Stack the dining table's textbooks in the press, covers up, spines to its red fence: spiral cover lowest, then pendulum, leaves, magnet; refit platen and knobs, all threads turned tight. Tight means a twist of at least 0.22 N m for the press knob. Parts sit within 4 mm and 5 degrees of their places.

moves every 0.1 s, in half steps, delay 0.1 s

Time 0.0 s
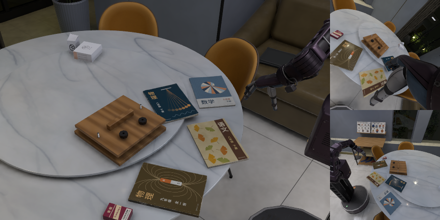C539 R580669469500600500418500557081t513490603i518589604m503590605r489590602l476588586e646618506

hold
R500496500
R500486500e500486500
R500470500e500468500
R498456498e500456500
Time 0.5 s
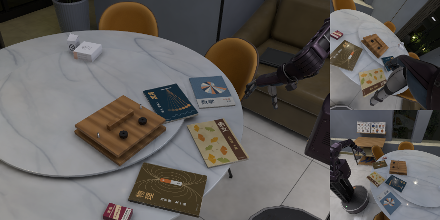C539 R580667469500600500418500557081t513490603i518589604m503590605r489590602l476588586e646617506

R498446498e500454500
R500446498e500456500
R500452500e500456500
R500458500e500456500
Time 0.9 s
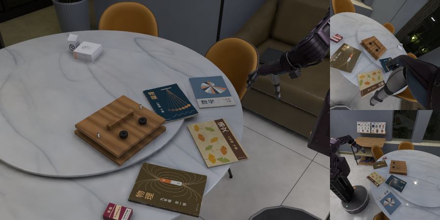C539 R580656469500600500418500557081t513490603i518589604m503590605r489590602l476588586e646608506

R500458500e500456500
R500458500e500458500
R500458500e500458500
R500458500e500458500
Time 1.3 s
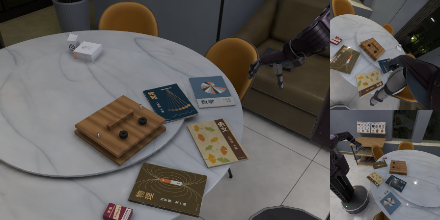C539 R580647469500600500418500557081t513490603i518589604m503590605r489590602l476588586e646599506

R500460498e500458500
R500462498e500458500
R500472498e498458498
R498484500e498472500
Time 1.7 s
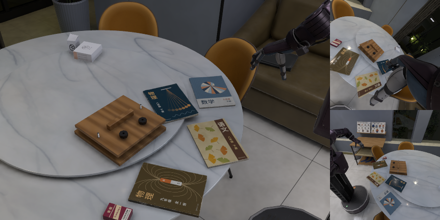C539 R580639469500600500418500557081t513490603i518589604m503590605r489590602l476588586e646590506

hold
hold
R500500500
hold
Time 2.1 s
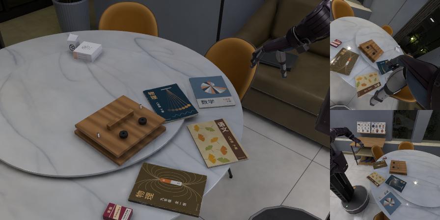C539 R580638469500600500418500557081t513490603i518589604m503590605r489590602l476588586e646586506

hold
B500500501
B501500506
B502500514
B503501524
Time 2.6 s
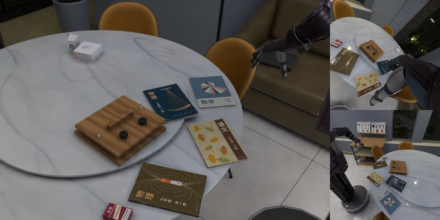C539 R580638468500600500417500556081t513490603i518589604m503590605r489590602l476588586e645586506

B504501533
B506501541
B507501549
B508501556
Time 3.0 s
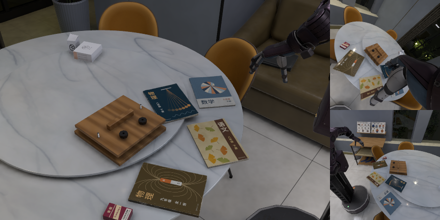C539 R578638460500600500412500547081t513490603i518589604m503590605r489590602l476588586e640586505

B509501563
B509502569
B510502574
B511502578
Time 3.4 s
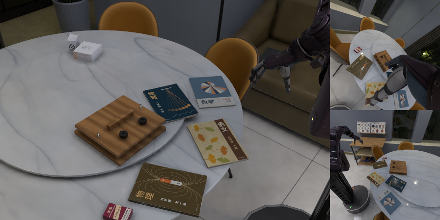C539 R576638446500600500404500529081t513490603i518589604m503590605r489590602l476588586e629586501

B511502580
B511503583
B511503584
B511502582
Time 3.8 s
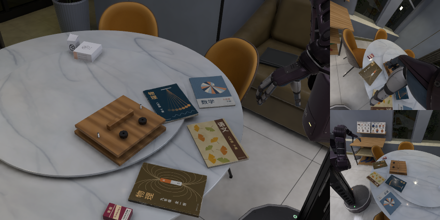C539 R578638427500600500400500506081t513490603i518589604m503590605r489590602l476588586e617586494

B512502583
B511502579
B510502575
B510502571
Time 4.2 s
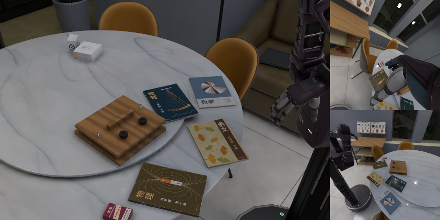C539 R585638409500600500402500482081t513490603i518589604m503590605r489590602l476588586e606586483

B509502566
B508502560
B507501554
B507501546
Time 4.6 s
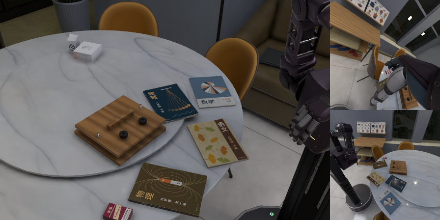C539 R593638396500600500407500463081t513490603i518589604m503590605r489590602l476588586e599586473

B505501538
B504501528
B503500520
B502500511
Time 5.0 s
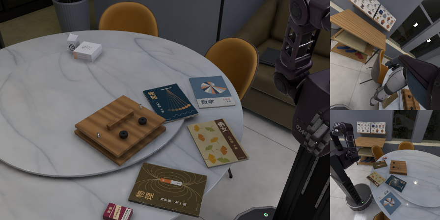C539 R598638390500600500411500454081t513490603i518589604m503590605r489590602l476588586e596586466

hold
hold
hold
hold
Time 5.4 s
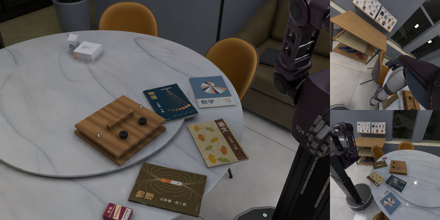C539 R599638390500600500412500453081t513490603i518589604m503590605r489590602l476588586e596586465

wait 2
R498500500498502496500
R496500498495508488500
R494502498493512480500
R490502499492518473500e460508503
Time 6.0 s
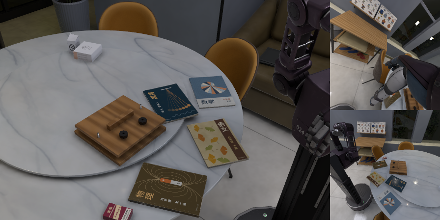C539 R599638389506600497410504456081t513490603i518589604m503590605r489590602l476588586e595586465

R484502499490524467500e448512504
R478502498487532459500e438516506
R474504498486538451500e430522509
R468506498488546443500e421530512
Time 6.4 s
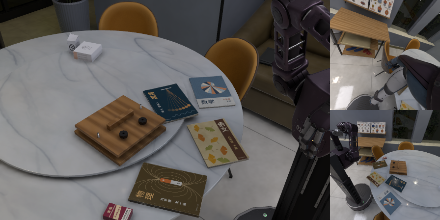C539 R596638389530594486407525472081t513490603i518589604m503590605r489590602l476588586e585589466

R462508499491552436500e413538514
R452510499493560428500e405548517
R442516500499568424500e403558521
R432522503506574417500e402572527
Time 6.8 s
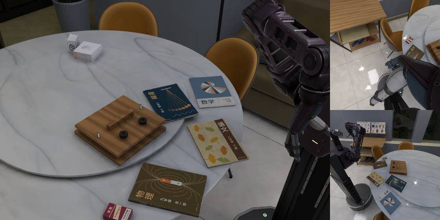C539 R588640388560571462425566504081t513490603i518589604m503590605r489590602l476588586e567596469

R422532508512580411500e402586531
R413544512519584408500e407598541
R405558521531588404500e413608546
R404572529541588399500e424616552
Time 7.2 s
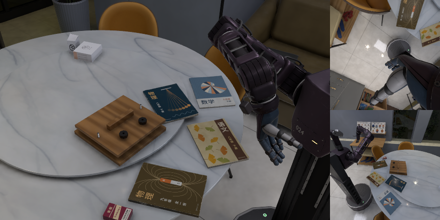C539 R571646389562535430493592539081t513490603i518589604m503590605r489590602l476588586e547613476

R402590537548590392500e436624563
R403606549558588390500e451632570
R408620563566584385500e467636577
R417632578571582379500e486630589
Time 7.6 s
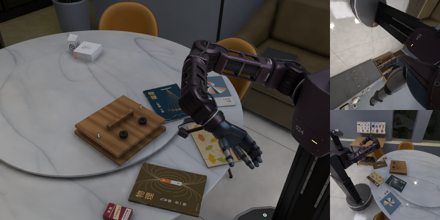C539 R546669399528531409587532538081t513490603i518589604m503590605r489590602l476588586e532646493

R426640590573580374500
R421636594569586369500e521616603
R388620588553606370500e538604610
R343586577532622393500
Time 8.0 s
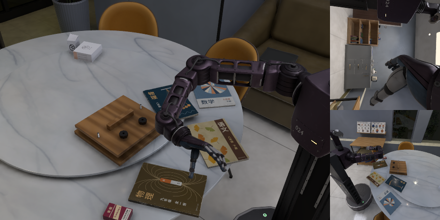C539 R531694416515553417585449483081t513490603i518589604m503590605r490590602l476588586e533664508

R312544566515626431500
R308510564508616465500
R313496578509610481500
R331492598511602485500
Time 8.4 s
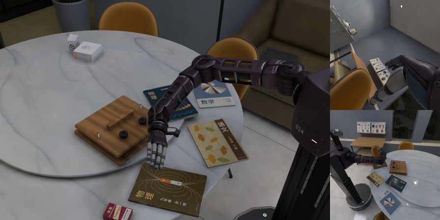C539 R491703431473564428513428432081t513490603i518589604m503590605r490590602l476588586e540673524

R350494619513598483500
R373498633513592481500
R396502642512586477500e512492521
R416506646512584471500e511494517
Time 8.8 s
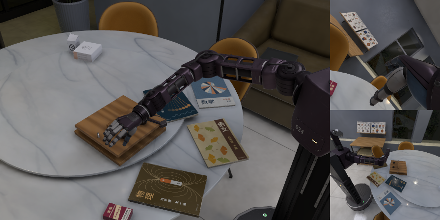C539 R461704458445575463456436437081t513490603i518589604m503590605r490590602l476588586e544671530

R440510645510580467500e509492513
R460510635506574466500
R475508624502570466500
R488508611497566464500
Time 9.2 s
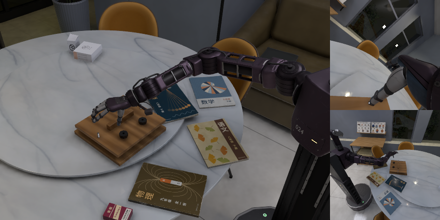C539 R449708490455589495415456472081t513490603i518589604m503590605r490590602l476588586e546670533

R499506596494562466500
R508502582492558469500
R515498565492552473500
R518496553492548474500e489482487
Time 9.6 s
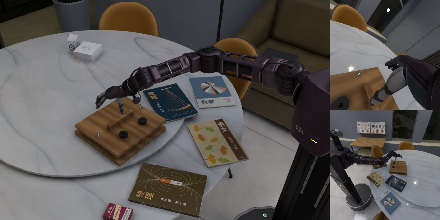C539 R450711511479598505403479515081t513490603i518589604m503590605r490590602l476588586e545668532

R517494541492540478500
R516492533493534482500
R518494525493528484500
R515494517495520488500
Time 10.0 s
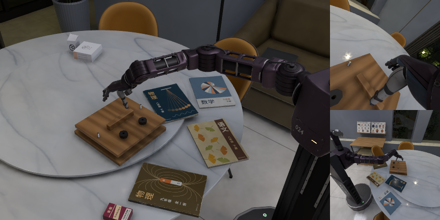C539 R454711519495600502409495542081t513490603i518589604m503590605r490590602l476588586e543665530

R511494509497514492500
R506496504
hold
R502498498500500500500
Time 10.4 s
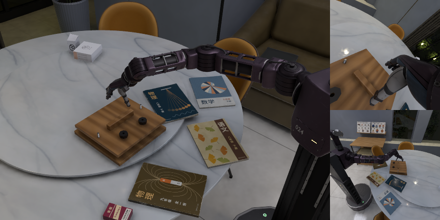C539 R456710521500600500413500550081t513490603i518589604m503590605r490590602l476588586e542665529

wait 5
R504496498
hold
hold
hold
R504508500t500509501i500491501m500490500r500491500l500493504
R504518500t500512501i500488501m500488500r500488500l500491504
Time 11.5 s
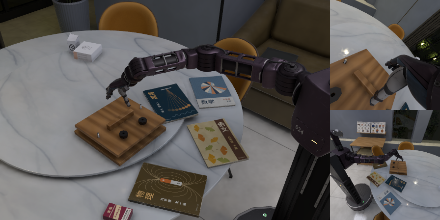C539 R456710521500600500413500550081t513490603i518589604m503590605r490590602l476588586e542664529

R504532498t500513501i500487500m500488500r500489500l500491504
R504542498t500512500i500489500m500488500r500488500l501492503
R504538498t500512500i500488500m500488500r500488500l500490502
R502526500t500510500i500495500m500489500r500489500
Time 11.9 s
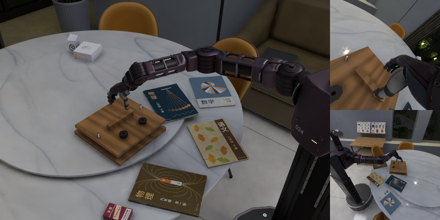C539 R457716521500600500413500550057t513504605i518573605m503575605r490576602l477577591e542667529

R502512500t500504500i500495500m500495500r500495500l500495500
Rt500503500i500497500m500497500r500497500l500496500
Rt500508499i500494500m500498500
Rt500502500i500499500m500499500l500498500
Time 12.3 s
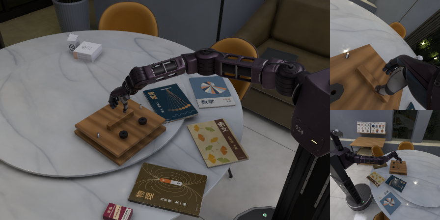C539 R457720521500600500413500550040t513513605i518565605m503565605r490566602l477568592e542668529

hold
R502504498t500497500
R504512498
R504528498e500506496
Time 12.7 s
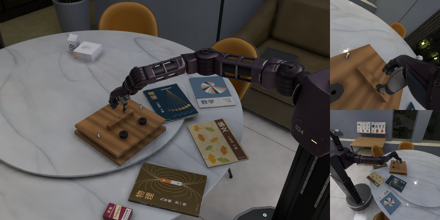C539 R456721521500600500413500550036t513515605i518564605m503564605r490565602l477566592e542668529

R504544498e497510492
R504552498
R504550500
R502536498
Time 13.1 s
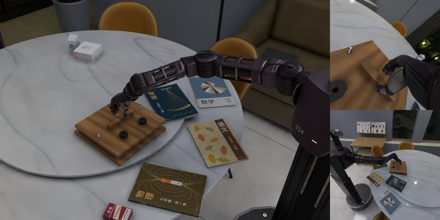C539 R457729521500600500413500550037t513514604i518564605m503564605r490565602l477566592e542671527

R502522498
R502510500
hold
hold
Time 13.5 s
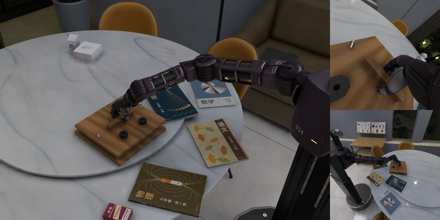C539 R457735521500600500413500550037t513514604i518564605m503564605r490565602l477566592e541673526

hold
Rt500505500i500495500m500495500r500495500l500496500
hold
Rt500505500i500495500m500495500r500495500l500496500
Rt500504500i500495500m500495500r500495500l500495500
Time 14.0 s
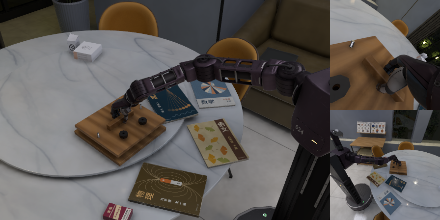C539 R457735521500600500413500550029t513518604i518560605m504560605r490560602l477563592e541673526

Rt500504500i500495500m500495500r500495500l500495500
Rt500504500i500494500m500495500r500495500l500495500
Rt500504500i500499500m500495500r500495500l500495500
R504498498t500502500m500495500r500495500l500494500
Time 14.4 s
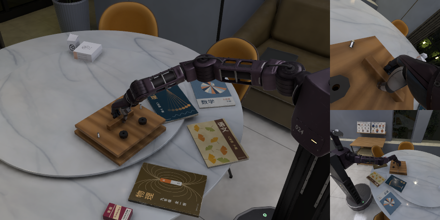C539 R457735521500600500413500550020t513522605i518556606m504554606r490554602l477557592e541673526

Rt500506498i500494498m500498499r500494500l500494500
Rt502521493i499485496m500494497
Rt504534484i499478492m500490495r500494498
Rt505537480i499477490m500489494r501493497
R504496498i500476490m501488495l500498500
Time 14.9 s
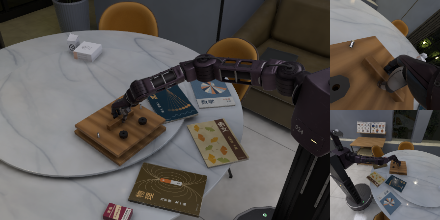C539 R457735521500600500413500550016t513525604i517555606m503553605r489550603l476550592e542673526

R502494498m501488495
R502488498t503536481
R502482498
R504480498
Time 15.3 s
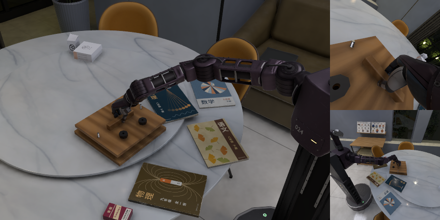C539 R457734521500600500413500550016t513525604i513554605m503552605r490550603l476548592e542673526

R504480500
R504484500
hold
hold
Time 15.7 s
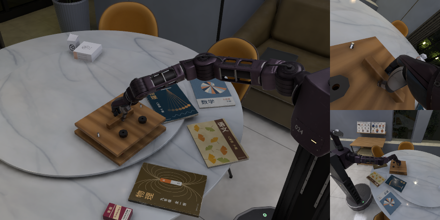C539 R457732521500600500413500549016t513525604i513553605m503552605r490550602l476548592e542672527

hold
R504490500
R504486500t502537480i504476490
R504482500
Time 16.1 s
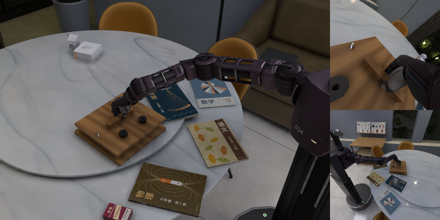C539 R457732521500600500413500550016t513525604i513553605m503552605r490550602l476548592e542672527

R504478498
R504480498
R504480498
hold
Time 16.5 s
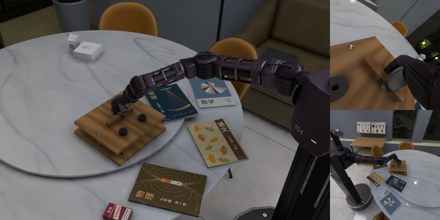C539 R457730521500600500413500550016t513525604i515554606m503552605r490550602l476548592e542671527

hold
hold
hold
R504490500498500502500
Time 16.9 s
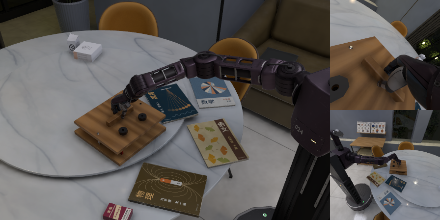C539 R457729521500600500413500550016t513525604i515554606m503552605r490550602l476548592e542671528

R506488500
R506486500496500504500
R506484500
R504480500498500502500
